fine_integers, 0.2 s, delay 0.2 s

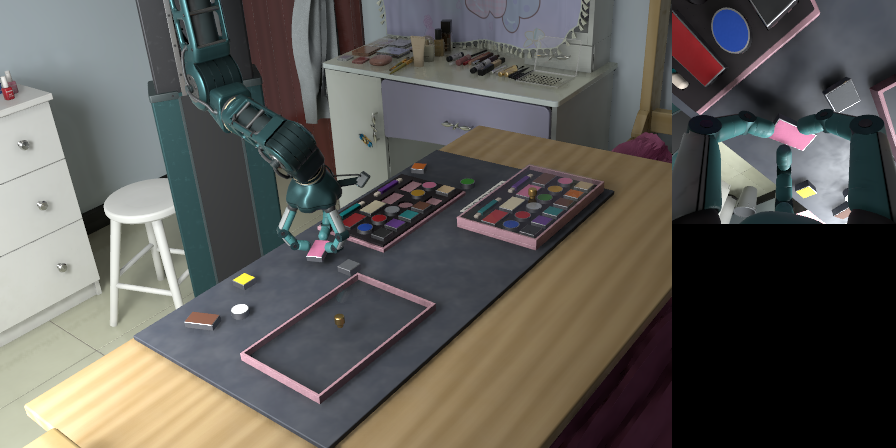R 287 141 30, 0 0 -100, 86 -51 0, 31, tips 0 -21 134, 22 13 136, -22 13 137. Base. Camera 1492 -46 730, -87 16 -47, 23 97 -10
28735,14063,2974,-27309,-15524,44,3105,0,-2095,13416,2188,1263,13648,-2187,1263,13653,0,0,0

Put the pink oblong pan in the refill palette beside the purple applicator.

28733,14065,3970,-27316,-15517,49,1661,0,-1973,13331,1303,772,13128,-1378,757,13142,9,-1,2
